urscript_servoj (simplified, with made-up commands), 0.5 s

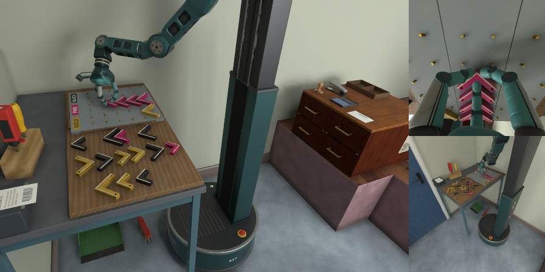R joints 40 34 55 41 -98 83, 482 -241 915, -1 3 -100, -49 -87 -2, 15, tips 0 -15 152, 13 8 151, -15 9 152. Torso joints 809. Base. Camera 559 945 1487, -37 -75 -55, -91 40 6
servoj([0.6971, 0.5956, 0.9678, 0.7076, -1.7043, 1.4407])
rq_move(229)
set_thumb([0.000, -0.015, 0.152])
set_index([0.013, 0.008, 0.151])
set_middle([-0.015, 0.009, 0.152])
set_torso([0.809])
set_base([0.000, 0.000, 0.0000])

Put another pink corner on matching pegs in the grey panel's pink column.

servoj([0.6976, 0.6023, 0.9227, 0.7041, -1.6740, 1.4147])
rq_move(245)
set_thumb([0.000, -0.016, 0.152])
set_index([0.014, 0.008, 0.152])
set_middle([-0.015, 0.009, 0.153])
set_base([0.000, 0.000, -0.0002])
